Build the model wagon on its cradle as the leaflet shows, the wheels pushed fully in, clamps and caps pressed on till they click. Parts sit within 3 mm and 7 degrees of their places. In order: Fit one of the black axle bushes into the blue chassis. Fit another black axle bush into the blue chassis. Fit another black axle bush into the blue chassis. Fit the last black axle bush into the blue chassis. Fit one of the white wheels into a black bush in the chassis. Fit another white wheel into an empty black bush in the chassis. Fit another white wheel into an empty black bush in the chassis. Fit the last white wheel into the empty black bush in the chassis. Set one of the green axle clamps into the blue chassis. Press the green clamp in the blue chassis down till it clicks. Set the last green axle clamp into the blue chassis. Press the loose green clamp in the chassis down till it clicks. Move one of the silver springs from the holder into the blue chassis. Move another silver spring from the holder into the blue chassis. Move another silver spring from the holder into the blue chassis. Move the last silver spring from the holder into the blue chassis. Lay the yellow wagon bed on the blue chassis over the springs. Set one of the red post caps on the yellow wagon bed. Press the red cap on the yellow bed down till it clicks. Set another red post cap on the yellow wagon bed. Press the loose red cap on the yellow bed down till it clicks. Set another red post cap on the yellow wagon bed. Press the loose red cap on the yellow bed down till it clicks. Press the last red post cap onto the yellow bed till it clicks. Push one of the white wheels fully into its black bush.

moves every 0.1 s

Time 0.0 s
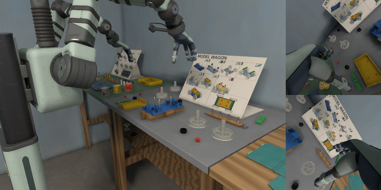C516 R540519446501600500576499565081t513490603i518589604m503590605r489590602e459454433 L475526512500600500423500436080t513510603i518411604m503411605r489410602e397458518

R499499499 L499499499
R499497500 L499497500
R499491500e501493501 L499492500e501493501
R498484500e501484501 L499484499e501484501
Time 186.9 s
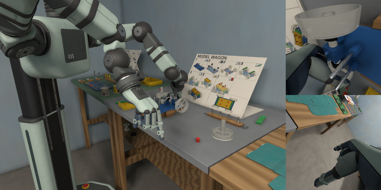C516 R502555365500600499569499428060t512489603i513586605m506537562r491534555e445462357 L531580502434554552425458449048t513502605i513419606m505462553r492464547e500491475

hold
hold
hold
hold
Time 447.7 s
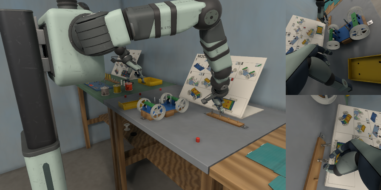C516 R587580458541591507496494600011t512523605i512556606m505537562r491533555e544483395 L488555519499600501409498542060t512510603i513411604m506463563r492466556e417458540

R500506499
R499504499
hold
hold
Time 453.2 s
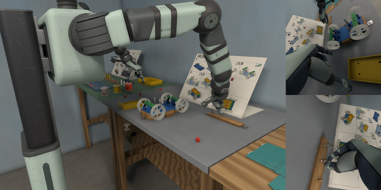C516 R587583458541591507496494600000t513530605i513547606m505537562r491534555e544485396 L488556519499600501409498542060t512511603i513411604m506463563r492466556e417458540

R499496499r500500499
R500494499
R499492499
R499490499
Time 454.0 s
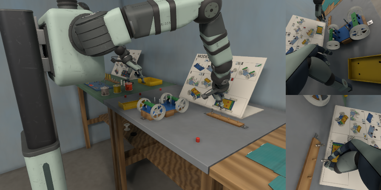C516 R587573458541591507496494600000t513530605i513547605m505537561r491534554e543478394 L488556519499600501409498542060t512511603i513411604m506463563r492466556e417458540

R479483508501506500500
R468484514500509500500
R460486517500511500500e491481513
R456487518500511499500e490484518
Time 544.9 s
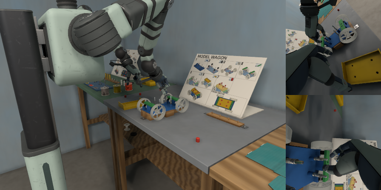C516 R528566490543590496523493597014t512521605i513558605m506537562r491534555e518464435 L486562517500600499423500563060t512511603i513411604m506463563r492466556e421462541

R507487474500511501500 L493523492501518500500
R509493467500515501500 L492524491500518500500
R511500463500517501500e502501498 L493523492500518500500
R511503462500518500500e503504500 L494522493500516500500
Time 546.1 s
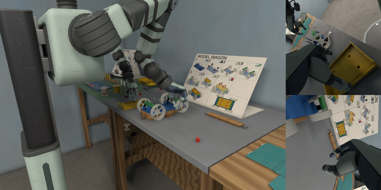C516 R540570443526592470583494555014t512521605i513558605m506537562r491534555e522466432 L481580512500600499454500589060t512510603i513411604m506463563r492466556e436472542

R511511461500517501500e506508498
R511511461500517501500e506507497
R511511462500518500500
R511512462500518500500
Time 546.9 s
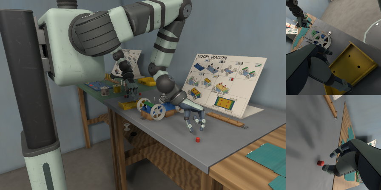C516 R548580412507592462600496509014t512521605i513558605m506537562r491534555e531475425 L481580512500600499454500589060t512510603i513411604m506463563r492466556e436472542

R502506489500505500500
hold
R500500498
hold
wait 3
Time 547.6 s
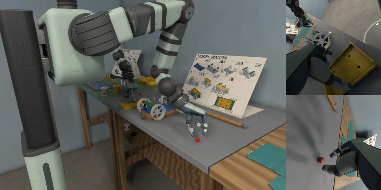C516 R549582409505592462600496505014t512521605i513558605m506537562r491534555e532476424 L481580512500600499454500589060t512510603i513411604m506463563r492466556e436472542

hold
Li500499500
Lt500505498i501493497m499498508r500500504
Lt500512495i503486493m498482527r499494522
Lt499517490i504485491m498448533r497464540
Lt499515489i504487490m499435521r496433531
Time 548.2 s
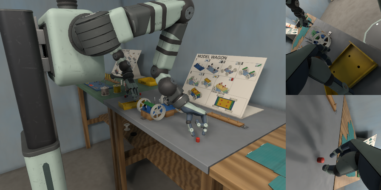C516 R549582409505592462600496505014t512521605i513558605m506537562r491534555e532476424 L481580512500600499454500589080t512524597i516397596m503435596r489451588e436472542

Li503491492m500442502r497433513
Lt501504495r501458496
Lt501502497r502485494
Lm500496498r502491494
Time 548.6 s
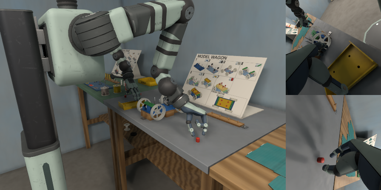C516 R549582409505592462600496505014t512521605i513558605m506537562r491534555e532476424 L481580512500600499454500589080t512530590i518391590m504390591r489395592e436472542

L500502499t500498503i500503503m500503503r501501502
L499508499500501499500t500494506i500507506m500507506r500506506
L499512500t500491508i500510508m500511508r500511508
L500514500t500489507i500511508m500511508r500504503
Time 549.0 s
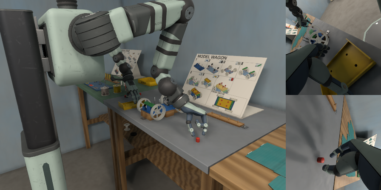C516 R549582409505592462600496505014t512521605i513558605m506537562r491534555e532476424 L481584512500600499455501589080t512524596i518398597m504398598r489401596e437474542

L500513499i500506504m500505504r500504503
L499509499i500505503m500505503r500503502
L499504499t500502499m500501500
Lt500506496m500502501r500501501
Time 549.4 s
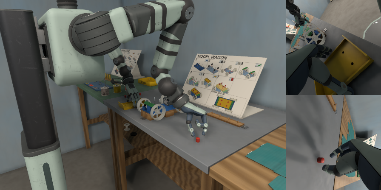C516 R549582409505592462600496505014t512521605i513558605m506537562r491534555e532476424 L481587512500600499455501589080t512519599i518404600m504403601r489404599e439478543

Lt500503499r500501500
Lt500497502
hold
Lt500493503i500503502m500503502r500503502
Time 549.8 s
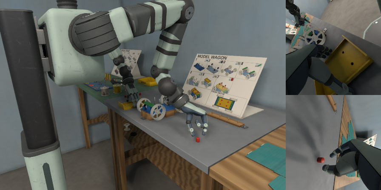C516 R549582409505592462600496505014t512521605i513558605m506537562r491534555e532476424 L481587512500600499455501589080t512518600i518405601m504404602r489404599e439478543

L500499499t500492504i500507504m500507503r500506504
Lt500490504i500510504m500510503r500509503
Lt500490504i500511503m500511502r500511502
Lt500489502i500511501m500510501r500511500
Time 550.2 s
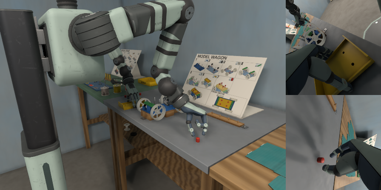C516 R549582409505592462600496505014t512521605i513558605m506537562r491534555e532476424 L481587512500600499455501589080t512511603i518414605m504414605r490414602e439478543

Lt500501499i500499500m500501500r500507500
Lt500493502i500504502m500501501r500501500
Lt500483503i500508502m500502500r500502501
Lt500478504i500514502m500506500r500504501
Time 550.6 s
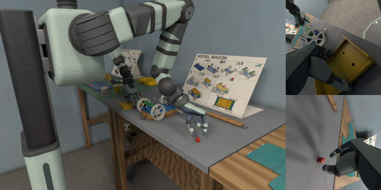C516 R549582409505592462600496505014t512521605i513558605m506537562r491534555e532476424 L481587512500600499455501589080t513510603i518415605m504415605r489416602e439478543

Lm500506500
L500498498t500476504i499516501m500509500
L499497499
L499495499
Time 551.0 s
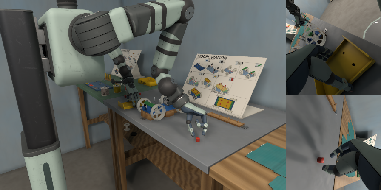C516 R549582409505592462600496505014t512521605i513558605m506537562r491534555e532476424 L481587512500600499455501589080t513511603i517417605m504417605r489417602e438477543

L499492499i500513501
L501485498e495490499
L504473496e491484498
L511464491500499500500e494477494
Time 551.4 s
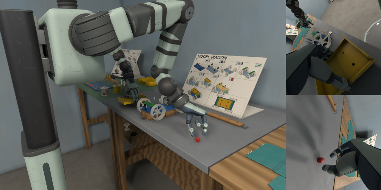C516 R549582409505592462600496505014t512521605i513558605m506537562r491534555e532476424 L483578511501600499455501589080t513511603i518417605m504417605r489417602e436473542

L520461484500498500500e503475490
L528464478500498500500e510480489
L534470474500498500500
L537476472500498500500
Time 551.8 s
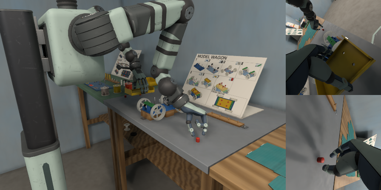C516 R549582409505592462600496505014t512521605i513558605m506537562r491534555e532476424 L495564501501600499452501588080t513511603i518417605m504417605r489417602e439463537

L539482470500498500500
L540487469500497500500t498476504i500514501
L540492469500497500500
L538496471500498500500
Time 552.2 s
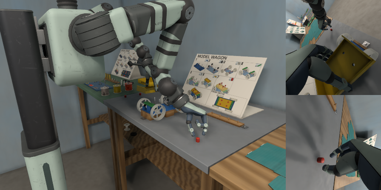C516 R549582409505592462600496505014t512521605i513558605m506537562r491534555e532476424 L512559488500600500449500586080t512511603i518418605m504417605r489417602e452462529

L533502474500498499500
L526507480500498499500
L515510489
L506509494
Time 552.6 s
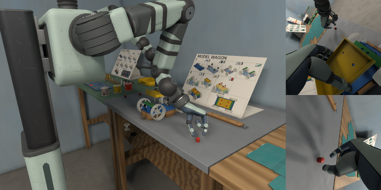C516 R549582409505592462600496505014t512521605i513558605m506537562r491534555e532476424 L522562480500600499447500585080t512511603i518418605m504417605r489417602e462466523

hold
Lt501476504
hold
hold
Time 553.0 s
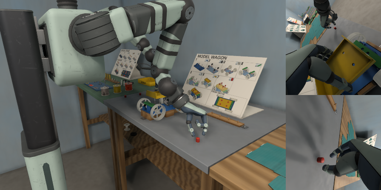C516 R549582409505592462600496505014t512521605i513558605m506537562r491534555e532476424 L522563480500600499447501585080t513511603i518418605m504417605r489417602e463467523

hold
hold
L499500501
hold
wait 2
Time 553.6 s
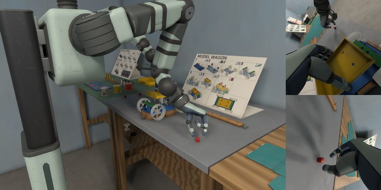C516 R549582409505592462600496505014t512521605i513558605m506537562r491534555e532476424 L522563480500600499447501585080t513511603i518418605m504417605r489417602e463467523

R498503500 L500502497503501498500
R497507501501500500500 L500504496505502497500
R498509501 L499502497504501498500
R499509500
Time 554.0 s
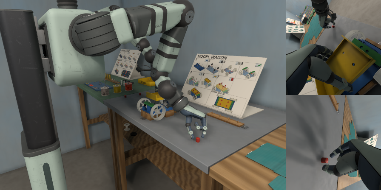C516 R548585409505593463600496505014t512521605i513558605m506537562r491534555e532479425 L522564479503600504448498585080t513511603i518418605m504417605r489417602e464466521

R499507500
R499504500
R499501500
hold
hold
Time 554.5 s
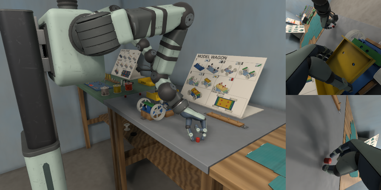C516 R548587410505593463600496505014t512521605i513558605m506537562r491534555e532481425 L522564479503600504448498585080t513511603i518418605m504417605r489417602e464466521

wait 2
L500500500
L500500500500501501500t499477504r501503500
L500502499
L499504499
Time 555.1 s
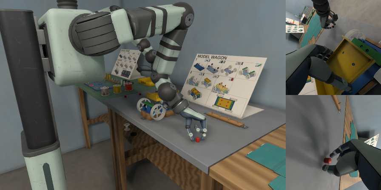C516 R548587410505593463600496505014t512521605i513558605m506537562r491534555e532481425 L523565479502600504449497586080t513511603i518418605m504417605r490417602e465467521

L499504499
L499504499
L499505499
L499505500
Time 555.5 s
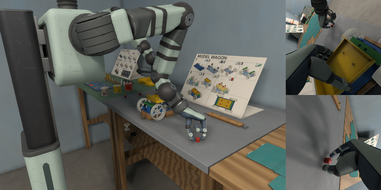C516 R548587410505593463600496505014t512521605i513558605m506537562r491534555e532481425 L522568479502600504449497586080t513511603i518418605m504417605r490417602e466468521

L499504500
hold
hold
Rt500504500i500498500 Lt499483504i499511502m500505501
Rt500507500i500495500 Lt500495502i500504501m500502501r500501500
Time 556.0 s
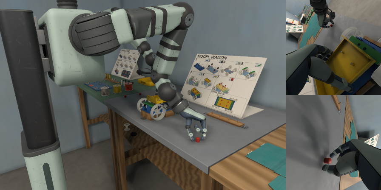C516 R548587410505593463600496505014t512521605i513558605m506537562r491534555e532481425 L522568479502600504449497586080t513512603i518418605m504417605r490417602e466469521

R499500499 Lt501500500i500499500m500499500r500499500
Rt500507500i500495500 Lt500501500
Rt500506500i500495500 Li500499500m500499500r500498500
R499499499t500506499i500495500 Lt500501499i500499500m500499500
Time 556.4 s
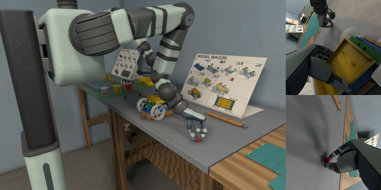C516 R548587409505593463600496505004t512529605i513553606m506537562r491534555e532481425 L522568479502600504449497586080t513514602i518416605m504416605r490416602e466469521

Rt501504499i501497499 Lt500502498i500497500m500497500r500497500
Rt501505498i501495498m500500498r500500498 Lt499507495i500493498m500492498r500492499
Rm500500497 Lt499507496i500490496m500489497r500489497
Rr500500497 Lt500504498
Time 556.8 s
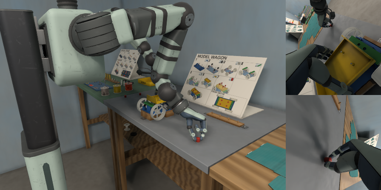C516 R548587409505593463600496505003t513529605i513552605m506537560r491534554e533481425 L522568479502600504449497586080t512519599i518409603m504409604r489409601e466469521

R499499500m500500497 L499498499t503500500
R499497500 L499494499t502499501
R499495500 L499488499t500498502
R499493499 L499485500t498498501e495494502
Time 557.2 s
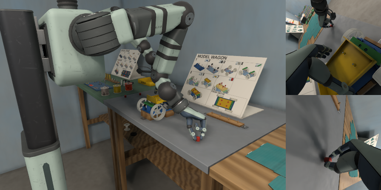C516 R548586409505593463600496505003t513529605i513552605m506537558r491534552e532480425 L522566479502600504449497586080t514519599i518405601m504404602r489404599e465467521

R499492499r500501499 L499487500t499498501
R499494500 L499492500t499498500
hold
hold
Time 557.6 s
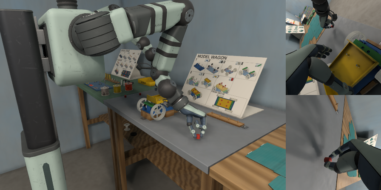C516 R548584409505593463600496505003t513529605i513552605m506537558r491535551e532478424 L522562479502600504449497586080t513516600i518405601m504404602r489404599e464465521

hold
hold
Li499501501m500506500r500501500
Lt500498502i497503502m500528498r500519503
Lt500495503i496505503m500549483r500547493
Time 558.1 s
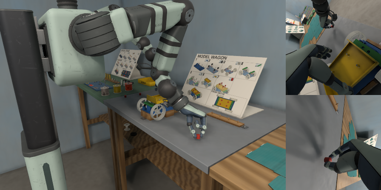C516 R548584409505593463600496505003t513529605i513552605m506537558r491535551e532478424 L522563479502600504449497586080t512516601i516406602m503421602r489415601e464465521

Lt500494503i496506502m501550466r502558468
Lm502531466r502541458
Lr502518467
hold
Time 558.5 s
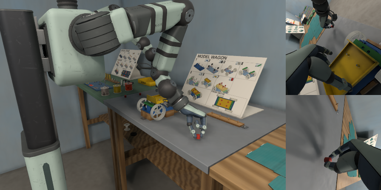C516 R548584409505593463600496505003t513529605i513552605m506537558r491535551e532478424 L522563479502600504449497586061t512510603i513411604m505462567r491466561e464465521

Lm500501495r500501494
Lm500501496r500500495
hold
hold
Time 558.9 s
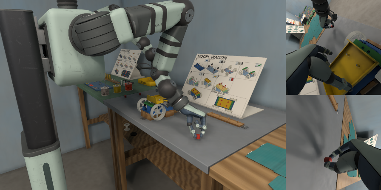C516 R548584409505593463600496505003t513529605i513552605m506537558r491535551e532478424 L522563479502600504449497586060t512510603i513411603m505463563r491467556e464465521

R496492512500495500500 L489493510500495500500t500494501i499508502
R492483526500489500500e491485506 L478487522499490500500t500491501i499512502
R488479536500485500500 L470486531498486500500t500488501i500514502
R487481541500483500500 L466489536498484500500t500488500i500512500
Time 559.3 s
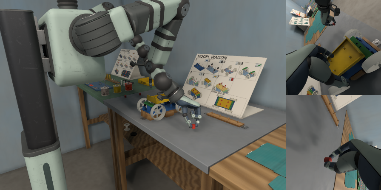C516 R546577422512593464597496522003t513529605i513552605m506537558r491535551e529473427 L513558490502600503435499576043t513500605i512424606m505463562r491467555e454461528

R488482543500482500500 L465491538499484500500t500488500i500511500
R488483542500482500500 L465492537499484500500t500489500i500510500
R488484541500482500500 L466493536499483500500t500489500i500510500e451499517
R489485541500482500500 L466494536499483501500t500489500i500510500e451502515
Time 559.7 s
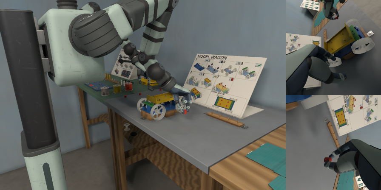C516 R542570441521592468588497548003t513529605i513552605m506537558r491535551e521465432 L499555507501600502418500558024t513487605i512436606m505463562r491467555e433458537

R489486541501483500500 L469496532499486501500t500491500i500506500e457503510
R489487541501482501500 L474498527499488500500t500501500e465504506
R489487541500482501500 L482501518499491500500t501498499i501507499m500500498r500499499
R490488540501482500500 L489503510499495501500t500499500i500502500m501500500r500499500
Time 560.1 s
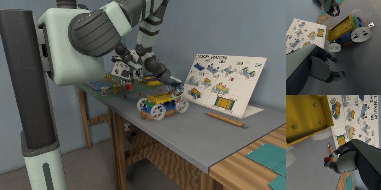C516 R538564461528593475572497570003t513529605i513552605m506537558r491535551e517459432 L490555519501600500410501544016t513482604i513443605m505464561r491466555e416460541

R489490540501482500500 L495502504500498501500t500498500i500503500m500500501
R489491540501483500500 L499500501t500496499i500503499m500500499r500500499
R490494536500485500500 Lt500498500i500499500m500500501r500500501
R492498530500487500500
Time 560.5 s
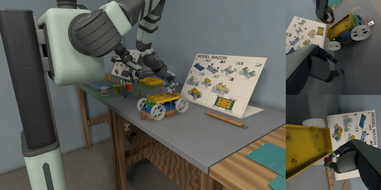C516 R534561478534592482553497585003t513529605i513552605m506537558r491535551e515457433 L489555520500600500410500543012t513479604i513444605m505464562r491466555e415460541

R494503520501490500500 Lm500500501
R496506511501494500500e505509501
R498504504
hold
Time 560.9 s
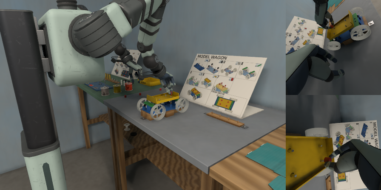C516 R533563483535593485546496589003t513529605i513552605m506537558r491535551e516460434 L489555520500600500410500543013t513479604i513442605m505464562r491466556e415461541

hold
hold
R500500499
hold
L500499498
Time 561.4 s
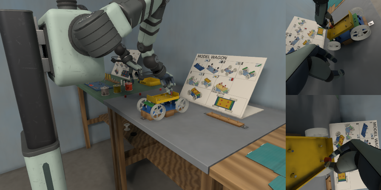C516 R533563483535593485546496589003t513529605i513552605m506537558r491535551e516460434 L489555520500600500410500543013t513479604i513442605m505464562r491466556e415461541

L500499497
hold
hold
hold
R500501497501499500500
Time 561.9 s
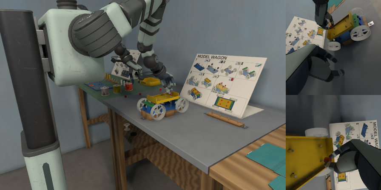C516 R533563483535593486546496589003t513529605i513552605m506537558r491535551e516460434 L489555519500600500410500543013t513479604i513442605m505464562r491466556e415460541

R500503496501499499500
R500503496
hold
hold
hold
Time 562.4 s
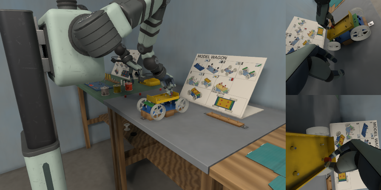C516 R533564482536592486545495589003t513529605i513552605m506537558r491535551e516461434 L489555519500600500410500543013t513479604i513442605m505464562r491466556e415460541

R500499499
hold
R500501499
R500502499
R500503499
R500503499
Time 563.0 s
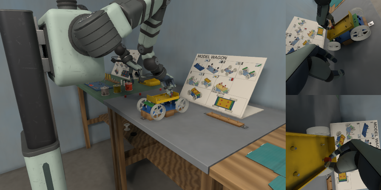C516 R534565482536592486545495589003t513529605i513552605m506537558r491535551e516462435 L489555519500600500410500543013t513479604i513442605m505464562r491466556e415460541

R499504499
R499504499
hold
R500500498
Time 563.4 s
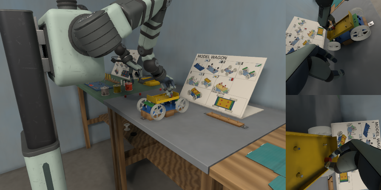C516 R533567483536592486545495589003t512529605i513552605m506537558r491535551e516463435 L489555519500600500410500543013t513479604i513442605m505464562r491466556e415460541

hold
hold
R500500499
Rt500502499i500498499
